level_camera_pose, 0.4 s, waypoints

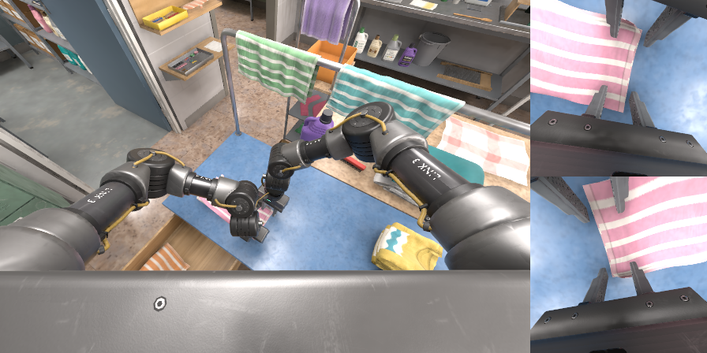R 16 743 306, -11 99 -10, -83 -4 56, 40. L -36 742 225, 9 98 20, 84 3 -54, 40. Base. Head 0 58. Camera 1625, 0 85 53, 100 0 0
R504686327489599490417496556040 L491686306509598520584503446040 B500500500 E500500

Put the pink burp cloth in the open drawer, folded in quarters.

R504688326 L491687307
